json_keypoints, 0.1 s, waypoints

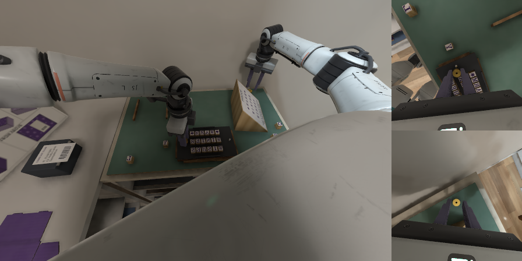R 531 -609 52, 7 -14 -99, -88 -48 0, 35. L 389 -121 65, -1 0 -100, 77 -63 0, 25. Base. Head -28 55. Camera 133 -34 513, 50 -27 -82, -48 -88 0
{"right": {"points": [522.7, -592.6, 171.0, 555.6, -596.1, 52.4, 506.9, -622.5, 52.6]}, "left": {"points": [389.9, -121.0, 184.7, 406.5, -135.6, 64.6, 371.9, -107.2, 64.7]}, "base": [0.0, 0.0, 0.000], "head": [-0.496, 0.963]}

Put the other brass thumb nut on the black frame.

{"right": {"points": [524.7, -595.9, 149.3, 558.1, -599.5, 30.8, 509.2, -625.4, 30.7]}, "left": {"points": [390.4, -120.8, 184.8, 403.3, -132.2, 64.7, 376.1, -110.0, 64.8]}, "head": [-0.494, 0.963]}
